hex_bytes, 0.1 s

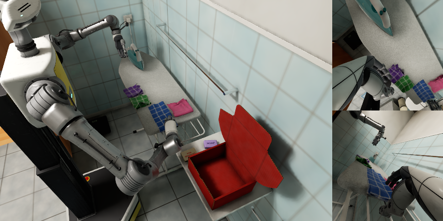R -40 964 835, -3 80 59, -2 -60 80, 63, tips 12 11 134, 25 90 135, 7 91 135, -12 91 131. L -327 738 1343, 36 38 -85, 15 -93 -34, 22, tips 15 -31 134, 25 -69 136, 7 -70 135, -11 -70 131. Base. Camera 999, -4 70 71, 100 6 0

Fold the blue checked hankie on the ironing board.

80580E838800800800647800800800800800800800800800800800800800800800800800800C9F800800800800800800800800800800800800800800800
